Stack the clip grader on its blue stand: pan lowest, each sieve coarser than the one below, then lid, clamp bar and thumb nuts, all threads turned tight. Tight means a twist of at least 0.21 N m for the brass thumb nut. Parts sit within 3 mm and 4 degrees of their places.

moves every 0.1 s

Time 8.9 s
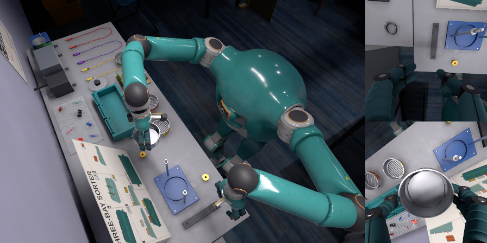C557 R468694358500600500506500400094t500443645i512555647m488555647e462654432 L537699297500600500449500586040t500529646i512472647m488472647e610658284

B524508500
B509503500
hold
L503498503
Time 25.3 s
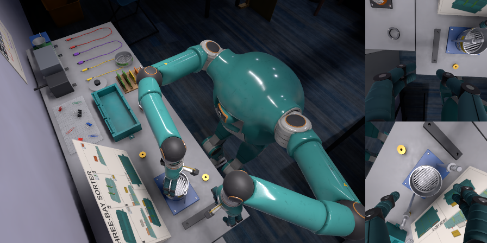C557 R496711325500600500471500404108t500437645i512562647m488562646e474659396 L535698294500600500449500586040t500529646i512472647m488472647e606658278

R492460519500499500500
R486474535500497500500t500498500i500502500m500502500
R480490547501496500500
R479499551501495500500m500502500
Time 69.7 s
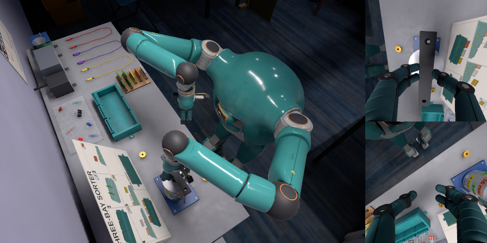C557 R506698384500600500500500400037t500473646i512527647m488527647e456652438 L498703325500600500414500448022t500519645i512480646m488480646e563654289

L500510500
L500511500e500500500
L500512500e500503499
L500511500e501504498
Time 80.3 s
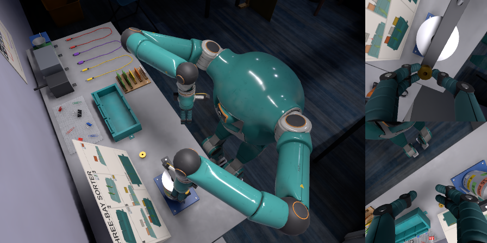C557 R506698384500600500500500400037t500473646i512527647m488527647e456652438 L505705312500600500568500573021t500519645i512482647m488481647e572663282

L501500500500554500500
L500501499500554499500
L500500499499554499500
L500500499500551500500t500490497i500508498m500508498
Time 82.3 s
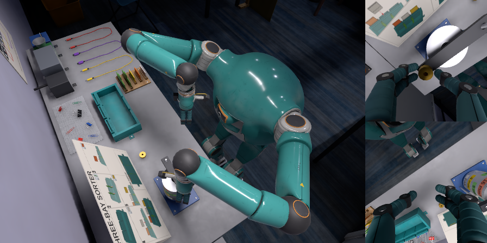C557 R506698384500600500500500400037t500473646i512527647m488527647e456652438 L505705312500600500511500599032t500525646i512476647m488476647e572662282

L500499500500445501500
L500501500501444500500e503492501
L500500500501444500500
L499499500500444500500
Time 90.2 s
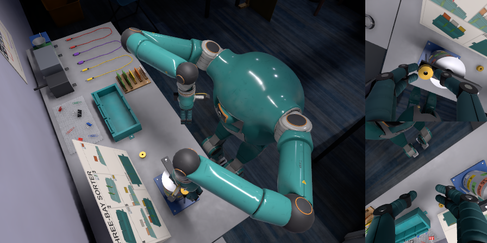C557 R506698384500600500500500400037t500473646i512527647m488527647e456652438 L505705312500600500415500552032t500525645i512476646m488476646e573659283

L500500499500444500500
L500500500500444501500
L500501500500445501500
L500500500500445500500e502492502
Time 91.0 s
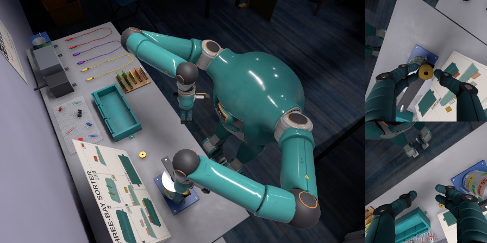C557 R506698384500600500500500400037t500473646i512527647m488527647e456652438 L505705312500600500455500411032t500525645i512476646m488476646e574653284

L500500500500445501500
L500500500500445501500
L501500500500445500500
L501500500501444500500t500496499i500503499m500503499
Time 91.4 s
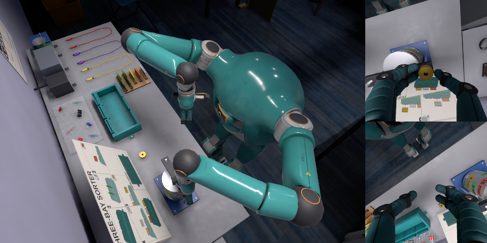C557 R506698384500600500500500400037t500473646i512527647m488527647e456652438 L505705312500600499534499406032t500525645i512476646m488476646e575651285

L500500500501448501500t500498500i500502500m500502500e502491503
L500500500500467500500t500496499i500503499m500503499
L500499500500488500500t500492498i500506499m500506499
L500501500500498500500t500489496i500509498m500509498
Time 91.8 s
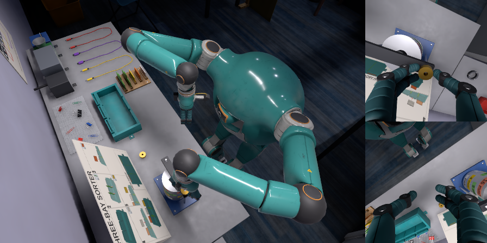C557 R506698384500600500500500400037t500473646i512527647m488527647e456652438 L505705312500600500575500434025t500521645i512480645m488480646e576648286

Lt500493498i500505499m500505499
Lt500490497i500506498m500506498
L500500500500504500500
L500500500500523500500t500489496i500507498m500507498
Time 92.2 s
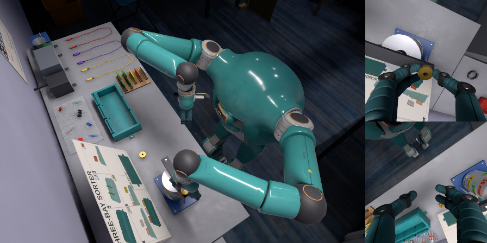C557 R506698384500600500500500400037t500473646i512527647m488527647e456652438 L505705312500600500574500433022t500520644i512482645m488481645e576648286

L499500500500543500500
L499500501500553500500
L499500501500555499500m500507498
L499500501500556499500
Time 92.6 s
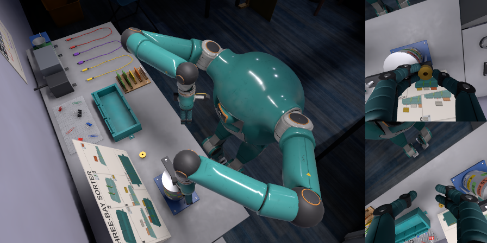C557 R506698384500600500500500400037t500473646i512527647m488527647e456652438 L505705311500600500512500401021t500520644i512482645m488482645e575652285

L500500501500556500500e499504499
L500500501500555500500
L500500501499555500500
L500500501499555500500
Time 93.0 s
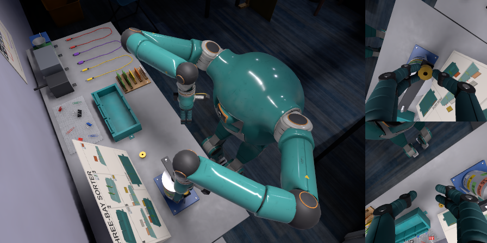C557 R506698384500600500500500400037t500473646i512527647m488527647e456652438 L505705311500600500436500423021t500520644i512482645m488482645e574654284

L500500501500555500500
L500500501500555499500e498504499
L500500501500556499500
L500500501500556500500
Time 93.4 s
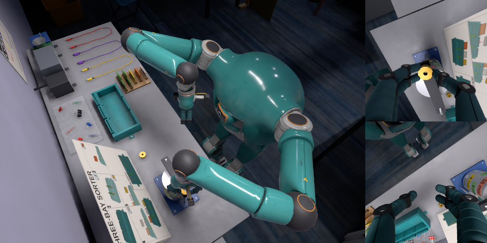C557 R506698384500600500500500400037t500473646i512527647m488527647e456652438 L505705312500600500400500495021t500520644i512482645m488482645e573657283

L500500501500555500500
L501500501499555500500
L501500500499556500500e500504499
L501500500500555499500
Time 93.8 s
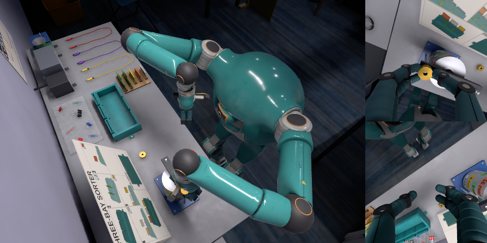C557 R506698384500600500500500400037t500473646i512527647m488527647e456652438 L505705312500600500428500569021t500520644i512482645m488482645e573659283

L501500500500555499500
L501500500500555500500
L501500500500555500500
L500500500500555499500e498503500
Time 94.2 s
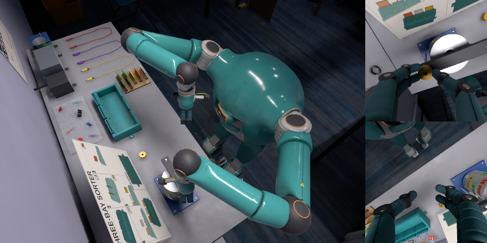C557 R506698384500600500500500400037t500473646i512527647m488527647e456652438 L505705312500600500501500600021t500520644i512482646m488482645e572663282

L500500499500556499500
L500500499500556500500
L500500499500555500500
L500500499500555500500
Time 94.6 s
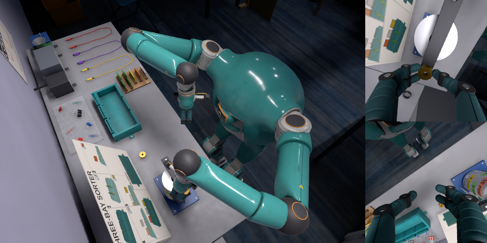C557 R506698384500600500500500400037t500473646i512527647m488527647e456652438 L505705312500600500574500567021t500520644i512482646m488482645e572665282

L500500499500555500500e499503499
L500500499500555500500
L499500499500552500500t500492498i500506499m500505499
L499500500499535500500t500497499i500502499m500502499
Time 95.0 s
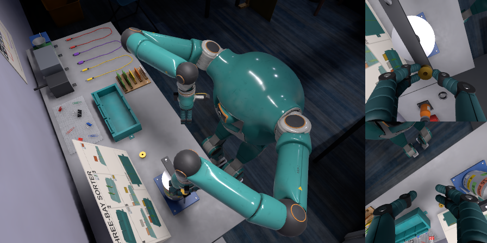C557 R506698384500600500500500400037t500473646i512527647m488527647e456652438 L505705312500600500600500494022t500520644i512482646m488482646e571667281

L500500500499516500500t500501500i500499500m500499500
Lt500502500i500498500m500498500
Li500498500m500498500
hold
hold
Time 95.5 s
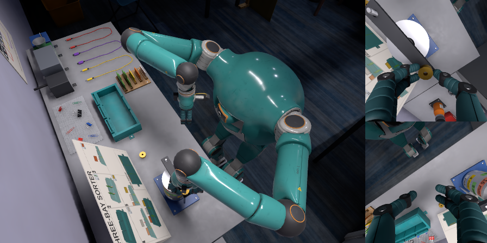C557 R506698384500600500500500400037t500473646i512527647m488527647e456652438 L505705312500600500598500480026t500522645i512479646m488479646e571667281

L499500500501477500500
L499500500501454500500e501493500
L500500500500445500500
L500500501500445500500
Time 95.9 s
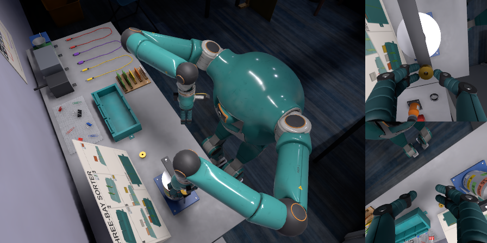C557 R506698384500600500500500400037t500473646i512527647m488527647e456652438 L505705312500600500595500533027t500523645i512479646m488479646e571665282

L500500501500444500500
L500500500500444501500
L500500500500444501500i500499500m500499500e503492501
L500500500500445500500
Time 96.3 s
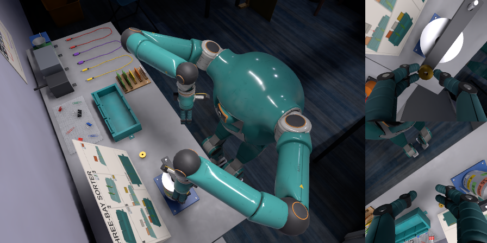C557 R506698384500600500500500400037t500473646i512527647m488527647e456652438 L505705312500600500540500592027t500523645i512479646m488479646e572663282

L499500500500445500500
L499500500500444501500
L499500500500444501500
L500500500500445500500e501492502
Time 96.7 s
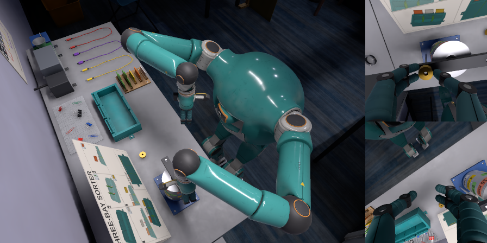C557 R506698384500600500500500400037t500473646i512527647m488527647e456652438 L505705312500600500460500592028t500523645i512478646m488478646e572661282

L500500500500445500500t500501500i500499500m500499500
L500499500500445501500
L500500500500444501500
L500500500500444501500t500501501i500499501m500499501e503493501
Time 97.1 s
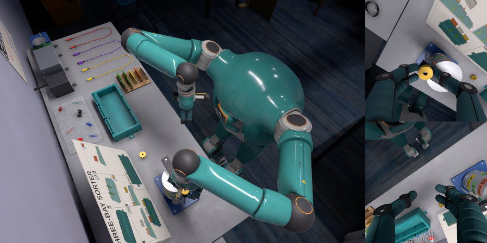C557 R506698384500600500500500400037t500473646i512527647m488527647e456652438 L505705312500600500406500534029t500524645i512477646m488477646e573659283

L500500500500444500500
L500500499501445500500t500501500
L500501500501445500500t500501500e502492502
L500500500500444501500
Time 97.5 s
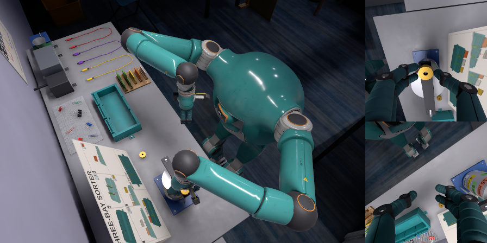C557 R506698384500600500500500400037t500473646i512527647m488527647e456652438 L505705312500600500411500454031t500525645i512476647m488476647e574655283

L500500500500444500500
L501500500500445500500
L501500500500445500500
L501500500500445500500e502491503
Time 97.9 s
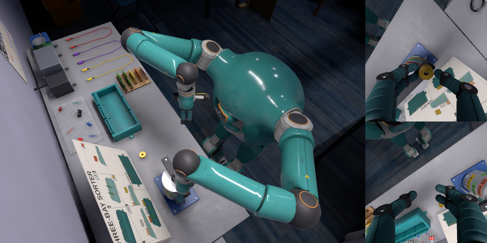C557 R506698384500600500500500400037t500473646i512527647m488527647e456652438 L505705312500600500473500404032t500525645i512477647m488477647e574653284

L500500500500444500500
L500499500500444501500i500501500
L500500500500444501500t500496499i500503499m500503499
L500500500500448500500t500498500i500502500m500502500
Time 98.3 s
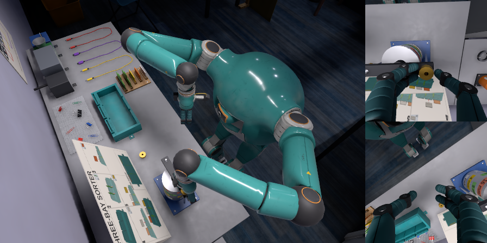C557 R506698384500600500500500400037t500473646i512527647m488527647e456652438 L505705312500600500553500415030t500524645i512477647m488477647e575650285

L500500500500467500500t500495499i500504499m500504499
Lt500492497i500506498m500506498
Lt500500501i500499500m500500501
Lt500502501i500498501m500502501
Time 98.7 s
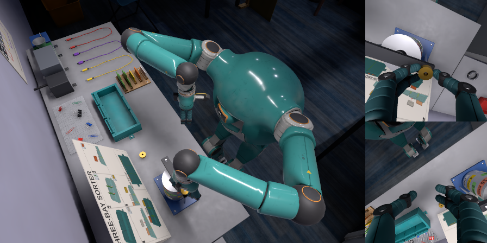C557 R506698384500600500500500400037t500473646i512527647m488527647e456652438 L505705312500600500575500434024t500521645i512481646m488481646e575649285

Lt500497499i500501500m500501500
Lt500491497i500506499m500505498
Lt500487495i500510497m500508497
L500500500500503500500t500488496
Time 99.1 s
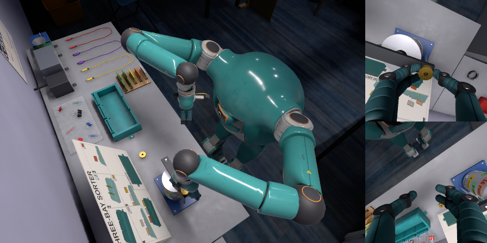C557 R506698384500600500500500400037t500473646i512527647m488527647e456652438 L505705312500600500575500434022t500521645i512482646m488482646e575649285

L500500500500522500500t500488496m500508498e500500500
L500499500500543500500i500508498
L499499500500553500500
L499500500500555499500
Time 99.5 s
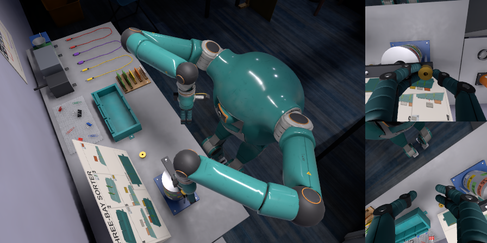C557 R506698384500600500500500400037t500473646i512527647m488527647e456652438 L505705311500600500532500405021t500520645i512482646m488482646e575651285

L499500501500556499500
L499500501500556500500e498504499
L499500501500555500500
L500500501500555500500
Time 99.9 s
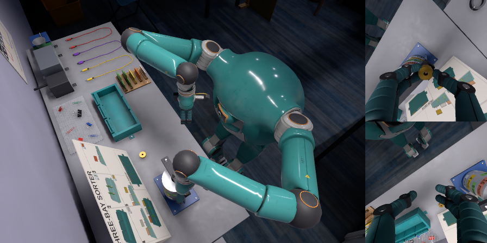C557 R506698384500600500500500400037t500473646i512527647m488527647e456652438 L505705311500600500453500412021t500520645i512482646m488482646e574653284

L499500501500556500500
L499500501499556500500
L500500501499555500500
L500500501500555500500e499504499
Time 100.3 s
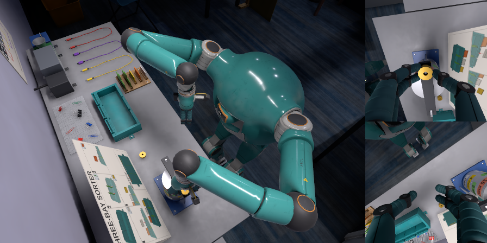C557 R506698384500600500500500400037t500473646i512527647m488527647e456652438 L505705312500600500403500474021t500520645i512482646m488482646e574657283

L500500501500555499500
L500500501500556500500
L500500501500556500500
L500500501500555500500e499505499
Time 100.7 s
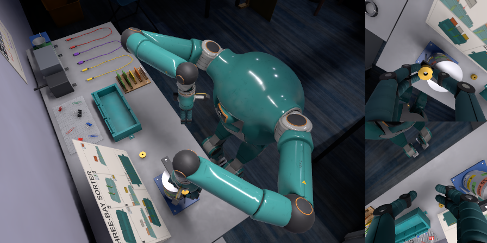C557 R506698384500600500500500400037t500473646i512527647m488527647e456652438 L505705312500600500415500553021t500520645i512482646m488482646e573659282

L500500500500555500500
L500500500500555500500
L500500500499555500500
L500500500499555500500e498503500
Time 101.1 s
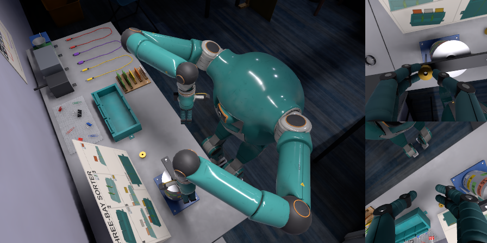C557 R506698384500600500500500400037t500473646i512527647m488527647e456652438 L505705312500600500480500598021t500520645i512482646m488482646e572662282

L500500500500556499500
L500500500500555499500
L500500499500555500500
L500500499500555500500e500504499
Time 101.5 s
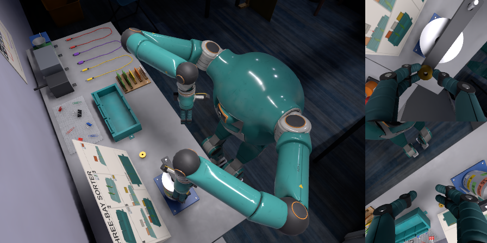C557 R506698384500600500500500400037t500473646i512527647m488527647e456652438 L505706312500600500558500581021t500520645i512482646m488482646e572664282

L500500499500556500500
L500500499500556499500
L500500499500555499500
L499500499500552500500t500492498i500507498m500506498
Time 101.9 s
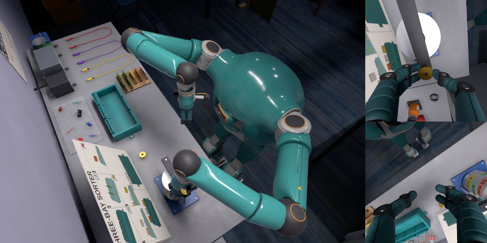C557 R506698384500600500500500400037t500473646i512527647m488527647e456652438 L505706312500600500599500513021t500520645i512482646m488482646e571667281

L499500499500535500500t500497499i500502499m500502499e499502500
L500500500500515500500t500501500i500499500m500499500
L500500500500504500500t500502500i500498500m500497500
Lt500503500i500497500m500496500
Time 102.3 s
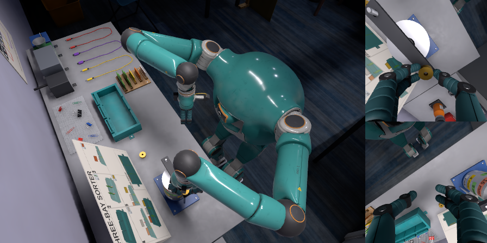C557 R506698384500600500500500400037t500473646i512527647m488527647e456652438 L505706312500600500598500480025t500522645i512481646m488481646e571667281

Li500497500
hold
L500500500500497500500i500497500m500498500
L500500500500479500500
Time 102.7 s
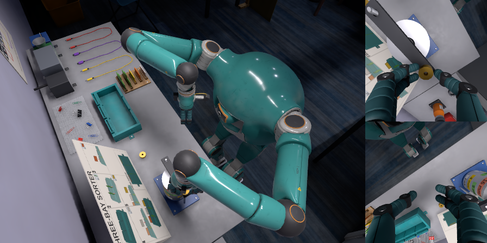C557 R506698384500600500500500400037t500473646i512527647m488527647e456652438 L505706312500600500598500482030t500524645i512478646m488478646e571667281

L500500500500459500500
L500500500500449500500e501493500
L500500500500448500500
L500500500500448501500
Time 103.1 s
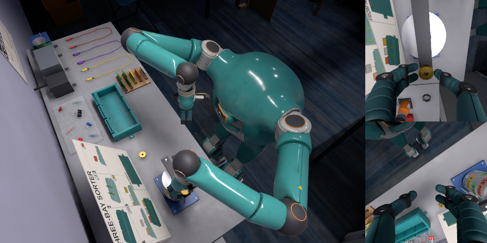C557 R506698384500600500500500400037t500473646i512527647m488527647e456652438 L505706312500600500588500547031t500524645i512476646m488477646e571665282

L500500500500447501500
L500500501500447500500e503492501
L499500501500448500500
L499499500500448500500t500501500
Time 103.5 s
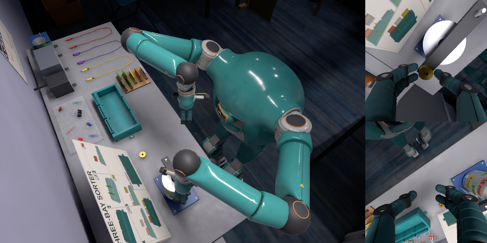C557 R506698384500600500500500400037t500473646i512527647m488527647e456652438 L505705312500600500529500596031t500524645i512476646m488477646e572662282

L500500500500447500500
L500500500500447501500
L500500500500448501500e503493501
L500500500500448501500
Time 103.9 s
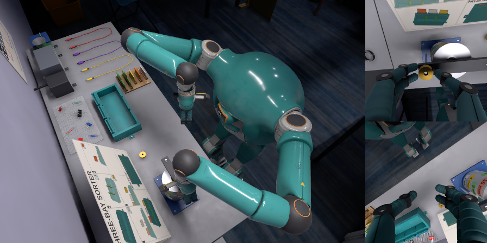C557 R506698384500600500500500400037t500473646i512527647m488527647e456652438 L505706312500600500454500589032t500525645i512476646m488477646e572661282

L500500500500447500500
L500500500500447500500
L500500500500447501500
L500500500500447501500e504492501
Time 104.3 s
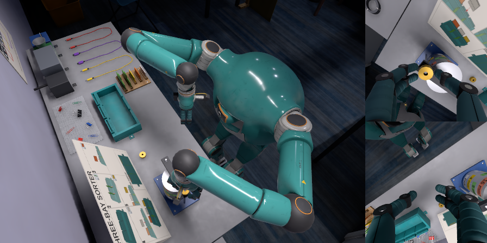C557 R506698384500600500500500400037t500473646i512527647m488527647e456652438 L505706312500600500405500530032t500525645i512476646m488477646e573659283

L500500500501448500500
L499500499500448500500
L500500499500448500500
L500500500500448501500e502492502
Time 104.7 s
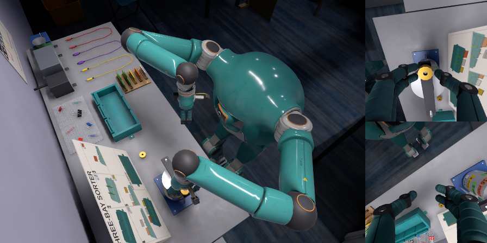C557 R506698384500600500500500400037t500473646i512527647m488527647e456652438 L505705312500600500411500455032t500525645i512476646m488477646e574656283

L501500500500447501500
L500499500500447500500
L500500500501448500500t500497500i500502500m500502500
L500500500500448500500t500495499i500503500m500503500
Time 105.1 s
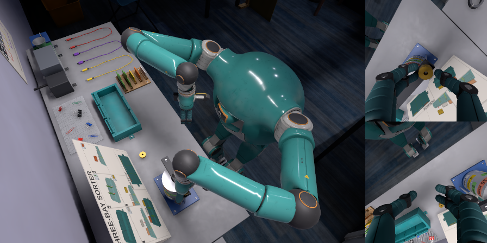C557 R506698384500600500500500400037t500473646i512527647m488527647e456652438 L505705312500600500468500405031t500525645i512476646m488477646e574653284

L501500500500451500500t500498500i500502500m500502500e501492503
L500500501500469500500t500494498i500505499m500504499
L500500500500488500500t500500501i500500501m500500501
Li500499500m500499500
